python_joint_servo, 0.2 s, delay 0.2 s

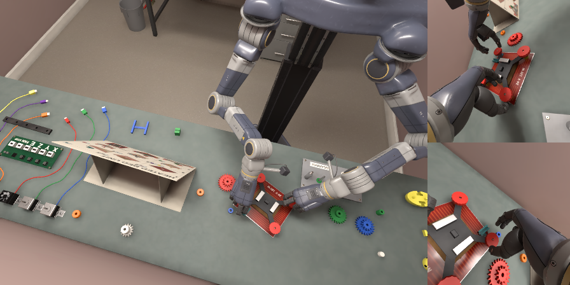R joints 19 33 -53 90 5 -79 37, 547 -76 72, 0 0 -100, 100 0 0, 53, tips 15 13 125, 24 80 125, 6 81 125, -10 40 66, -21 39 60. L joints 52 60 -93 94 73 -54 -21, 480 105 72, 0 0 -100, -50 87 0, 53, tips 15 -13 124, 24 -81 125, 6 -81 126, -10 -40 66, -21 -39 59. Torso joints 622. Base. Camera 789 -143 921, -45 -12 -88, -32 95 3
right.servo_j([0.330, 0.578, -0.930, 1.570, 0.087, -1.383, 0.654])
right.gripper.move(0.053)
right.move_thumb(0.015, 0.013, 0.125)
right.move_index(0.024, 0.080, 0.125)
right.move_middle(0.006, 0.081, 0.125)
right.move_ring(-0.010, 0.040, 0.066)
right.move_little(-0.021, 0.039, 0.060)
left.servo_j([0.907, 1.054, -1.631, 1.638, 1.267, -0.935, -0.371])
left.gripper.move(0.053)
left.move_thumb(0.015, -0.013, 0.124)
left.move_index(0.024, -0.081, 0.125)
left.move_middle(0.006, -0.081, 0.126)
left.move_ring(-0.010, -0.040, 0.066)
left.move_little(-0.021, -0.039, 0.059)
torso.move(0.622)
base.move(0.000, 0.000, 0.000)

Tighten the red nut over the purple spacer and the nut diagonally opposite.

right.servo_j([0.371, 0.545, -0.969, 1.559, 0.072, -1.336, 0.656])
right.gripper.move(0.043)
right.move_thumb(0.015, 0.018, 0.124)
right.move_index(0.024, 0.078, 0.125)
right.move_middle(0.006, 0.077, 0.125)
left.servo_j([0.901, 1.021, -1.650, 1.602, 1.249, -0.907, -0.398])
left.gripper.move(0.044)
left.move_thumb(0.015, -0.017, 0.124)
left.move_index(0.024, -0.077, 0.125)
left.move_middle(0.007, -0.078, 0.125)
left.move_little(-0.021, -0.039, 0.060)
